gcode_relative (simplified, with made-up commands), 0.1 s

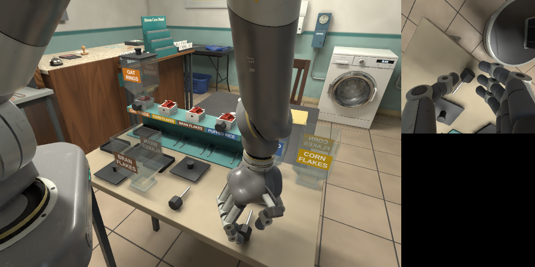R 474 -14 69, 0 0 -100, -96 28 0, 37, tips 0 -31 176, 30 29 178, 0 29 178, -30 29 178. Base. Camera 224 -300 512, 35 80 -48, 91 -40 0

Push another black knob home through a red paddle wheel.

G91 G1 X0.3 Y0.2 Z-3.1 A0.0 B0.0 C0.0 S37.2
